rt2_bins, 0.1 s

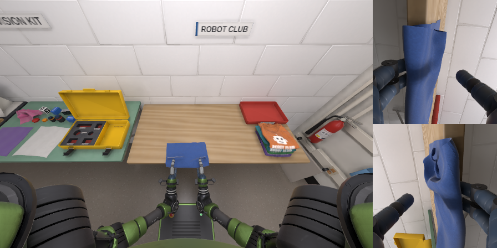R 415 -91 17, 99 7 -14, -14 -1 -99, 56, tips 0 -37 146, 12 36 147, -12 36 146. L 413 87 16, 99 -3 -13, 13 0 99, 56, tips 0 37 145, 12 -36 146, -12 -36 147. Base. Head 0 52. Camera 106 0 856, 62 0 -79, 0 -100 0

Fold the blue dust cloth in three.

0 128 128 128 128 128 130 163 128 128 128 128 128 128 128 128 128 128 128 128 130 128 130 161 128 128 128 128 128 128 128 128 128 128 128 128 128 128
